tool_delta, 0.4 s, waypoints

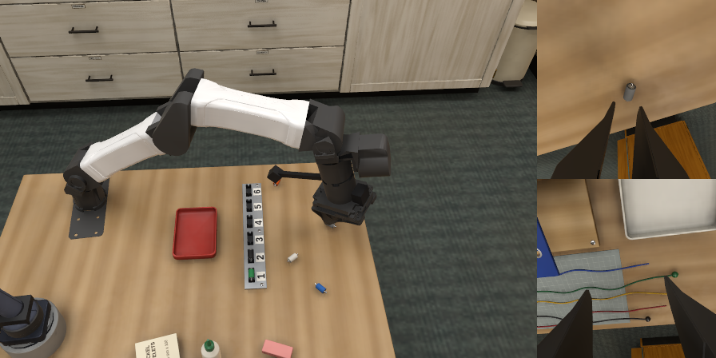R 22 695 120, 3 100 -1, -13 2 99, 75. L 118 783 595, 27 96 -3, 52 -12 85, 24. Camera 822, 0 75 66, 100 1 0

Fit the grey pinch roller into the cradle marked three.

R500500500 L501502504500500500500
